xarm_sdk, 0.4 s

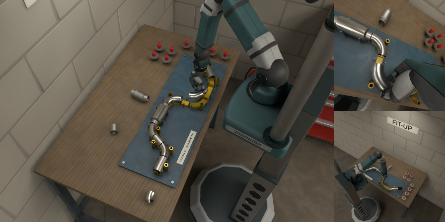R 374 -91 966, -58 13 -80, 78 -18 -60, 18, tips 15 24 124, 15 68 125, 7 45 63. Base. Camera -69 853 2162, 34 -49 -80, -82 -57 0
arm.set_servo_cartesian([373.6, -91.0, 965.9, -143.2, 0.0, 77.2])
arm.set_gripper_position(155)
arm.move_thumb(15.0, 24.1, 124.1)
arm.move_index(14.5, 68.5, 125.1)
arm.move_middle(6.5, 44.7, 62.6)
base.move(0.0, 0.0, 0.0)

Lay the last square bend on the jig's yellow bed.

arm.set_servo_cartesian([363.5, -94.7, 947.9, -143.1, 0.0, 72.3])
arm.set_gripper_position(21)
arm.move_thumb(17.6, 48.9, 116.2)
arm.move_index(18.7, 44.1, 116.3)
arm.move_middle(6.5, 44.3, 62.8)
